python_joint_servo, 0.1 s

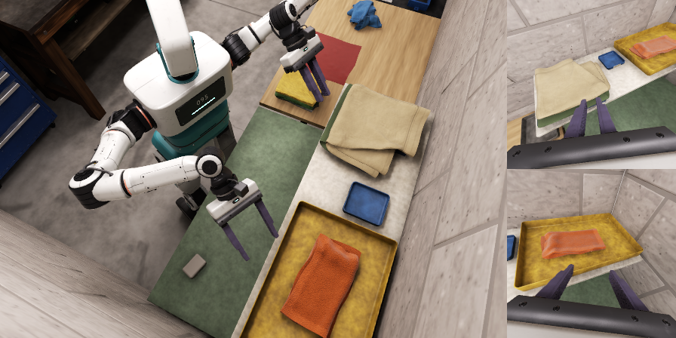R joints 125 37 -100 95 -103 78 -116, 622 -197 465, 72 -9 -69, -11 -99 0, 86. L joints 150 62 -100 123 -83 90 -118, 434 259 509, 71 3 -71, 4 -100 0, 22. Torso joints 394. Base. Camera 753 -332 1298, -32 30 -90, 69 72 -1
right.servo_j([2.189, 0.649, -1.748, 1.651, -1.794, 1.369, -2.016])
right.gripper.move(0.086)
left.servo_j([2.626, 1.076, -1.750, 2.154, -1.445, 1.575, -2.052])
left.gripper.move(0.022)
torso.move(0.394)
base.move(0.000, 0.000, 0.000)

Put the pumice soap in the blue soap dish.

right.servo_j([2.217, 0.692, -1.781, 1.754, -1.809, 1.401, -1.916])
left.servo_j([2.625, 1.076, -1.751, 2.155, -1.446, 1.574, -2.051])
